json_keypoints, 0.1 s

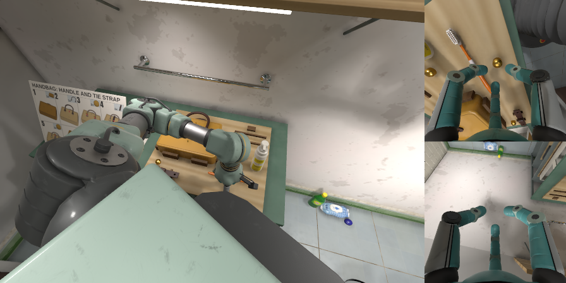R 479 -300 424, 60 13 -79, -4 99 13, 38, tips 0 -27 147, 23 13 146, -23 13 146. L 323 199 65, 1 1 -100, -84 -55 -2, 35, tips 0 29 147, 21 -12 147, -21 -12 147. Base. Head 42 53. Camera 80 49 696, 44 40 -80, 67 -74 0
{"right": {"points": [406.4, -315.8, 518.8, 479.8, -328.3, 420.4, 477.3, -271.4, 428.0], "thumb": [0.0, -27.3, 146.5], "index": [22.8, 13.1, 146.4], "middle": [-23.2, 13.3, 146.4]}, "left": {"points": [321.1, 197.9, 185.2, 299.4, 183.9, 64.8, 345.7, 214.2, 65.7], "thumb": [0.0, 29.0, 146.8], "index": [20.9, -12.3, 146.5], "middle": [-20.6, -11.8, 146.8]}, "base": [0.0, 0.0, 0.000], "head": [0.736, 0.924]}

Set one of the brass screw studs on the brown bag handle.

{"right": {"points": [406.4, -315.5, 518.9, 479.8, -328.2, 420.5, 477.2, -271.0, 428.2], "thumb": [0.0, -27.6, 146.8], "index": [23.1, 13.2, 146.5], "middle": [-22.5, 14.0, 146.7]}, "left": {"points": [318.0, 191.1, 180.8, 301.0, 179.0, 60.8, 335.1, 202.9, 60.8], "thumb": [0.0, 23.8, 145.8], "index": [15.3, -9.0, 145.0], "middle": [-15.9, -9.1, 145.3]}, "base": [0.0, -0.1, -0.001], "head": [0.734, 0.924]}
